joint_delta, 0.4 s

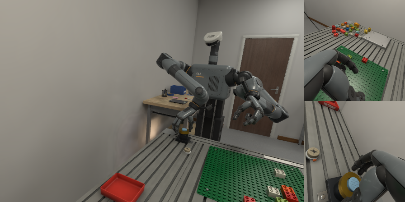R joints 102 27 -104 93 -108 82 -52, 495 16 63, -1 0 -100, 79 -61 -1, 67, tips 17 5 124, 27 88 125, 6 89 125, -13 40 67. L joints -3 49 -3 141 21 -85 109, 520 295 202, 51 -45 -73, -53 -84 14, 27, tips 16 -16 123, 26 -76 125, 6 -44 75, -13 -40 66. Torso joints 773. Base. Camera 1311 360 426, -79 -56 -23, -59 81 6

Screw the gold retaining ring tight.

R522645453644361193158491t500506500i499494500m500493500r500500500 L501500499500500500500501t500500500i500499501m500500500r500500500 B500500500
